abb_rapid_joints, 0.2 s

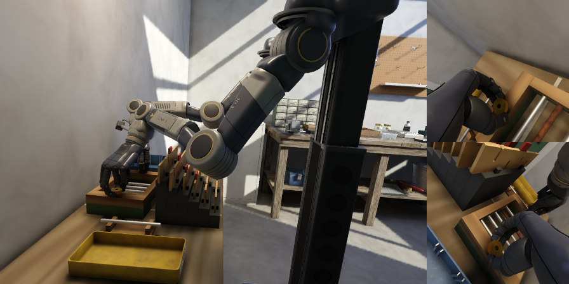R joints -20 54 33 37 7 -102 -113, 537 -26 78, 1 1 -100, -45 89 0, 22, tips 16 28 124, 24 65 125, 6 65 125, -10 42 56, -22 42 51. L joints 15 39 -58 74 -4 -105 100, 533 173 78, 0 0 -100, -39 -92 0, 21, tips 15 -28 124, 24 -64 125, 6 -65 125, -10 -43 56, -22 -42 51. Torso joints 655. Base. Camera 209 765 369, 9 -97 -21, -99 -10 7
T_ROB_R: MoveAbsJ [-20.2,54.5,33.4,36.5,7.4,-101.7,-113.3], vmax, fine, tool0;
T_ROB_R: g_MoveTo 21.5;
T_ROB_R: Set_thumb [15.6,28.3,124.4];
T_ROB_R: Set_index [23.9,64.6,125.0];
T_ROB_R: Set_middle [5.7,65.0,124.5];
T_ROB_R: Set_ring [-9.7,42.4,55.8];
T_ROB_R: Set_little [-21.9,41.8,50.5];
T_ROB_L: MoveAbsJ [15.3,39.4,-58.1,74.2,-3.8,-105.1,100.2], vmax, fine, tool0;
T_ROB_L: g_MoveTo 21.4;
T_ROB_L: Set_thumb [14.6,-28.3,124.1];
T_ROB_L: Set_index [23.7,-64.5,125.4];
T_ROB_L: Set_middle [6.0,-65.0,125.0];
T_ROB_L: Set_ring [-10.2,-42.7,55.8];
T_ROB_L: Set_little [-22.0,-41.7,50.6];
Set_torso [654.9];
Set_base [0.0,0.0,0.0];

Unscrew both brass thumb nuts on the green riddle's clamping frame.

T_ROB_R: MoveAbsJ [-17.1,60.4,28.7,23.9,5.7,-102.5,-122.9], vmax, fine, tool0;
T_ROB_R: g_MoveTo 6.6;
T_ROB_R: Set_thumb [13.5,42.2,120.4];
T_ROB_R: Set_index [22.7,58.2,123.2];
T_ROB_R: Set_middle [5.7,60.1,123.5];
T_ROB_R: Set_ring [-10.3,43.0,55.7];
T_ROB_R: Set_little [-21.4,41.3,51.0];
T_ROB_L: MoveAbsJ [9.2,41.8,-52.5,67.5,-2.7,-110.3,109.9], vmax, fine, tool0;
T_ROB_L: g_MoveTo 6.7;
T_ROB_L: Set_thumb [17.3,-41.3,121.1];
T_ROB_L: Set_index [22.2,-56.2,123.0];
T_ROB_L: Set_middle [5.9,-59.0,123.3];
T_ROB_L: Set_ring [-10.4,-42.2,56.2];
T_ROB_L: Set_little [-21.4,-41.3,50.9];
